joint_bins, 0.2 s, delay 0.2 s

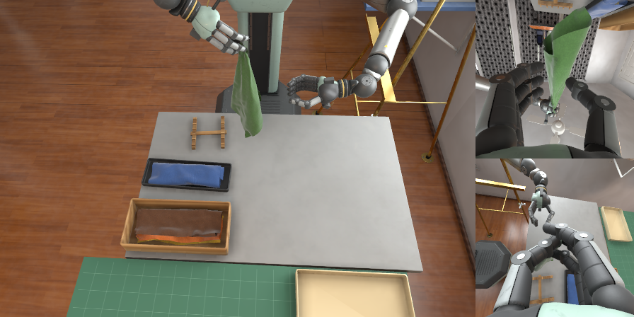R joints 139 30 -134 77 2 59 -174, 644 -40 1209, 10 80 -59, 97 6 24, 0, tips 0 -1 143, 23 -8 143, 0 12 151, -23 -5 143. L joints 80 58 -89 88 -10 53 -18, 622 131 987, 9 -99 -12, 100 9 1, 34, tips 0 26 145, 23 -25 146, 0 -25 146, -23 -25 146. Torso joints 606. Base. Camera 1451 35 1870, -54 -7 -84, -7 100 -4

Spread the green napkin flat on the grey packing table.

126 127 125 125 139 130 128 0 128 128 128 128 128 128 128 128 128 128 128 128 128 128 128 128 128 128 128 67 128 128 128 128 128 128 128 128 128 128 128 128 128 128 128 128
